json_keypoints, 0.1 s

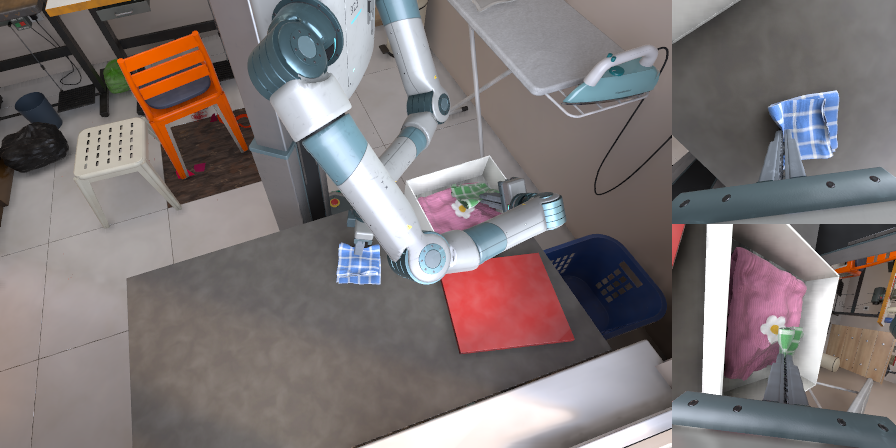R 496 -3 92, -43 55 -72, -44 56 70, 2. L 188 -236 15, -9 -13 -99, 28 -95 10, 4. Base. Camera 383 -759 1048, -24 48 -85, 94 34 -7
{"right": {"points": [547.5, -69.3, 177.8, 501.1, -9.4, 84.0, 491.2, 3.3, 99.7]}, "left": {"points": [198.9, -219.8, 133.7, 191.4, -247.3, 16.5, 184.8, -224.5, 14.0]}, "base": [0.0, 0.0, 0.000]}

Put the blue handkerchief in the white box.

{"right": {"points": [551.6, -75.7, 172.8, 509.5, -20.9, 74.2, 500.0, -8.9, 87.0]}, "left": {"points": [199.0, -219.8, 133.3, 191.8, -248.0, 16.2, 184.8, -223.9, 13.5]}, "base": [0.0, 0.1, 0.000]}
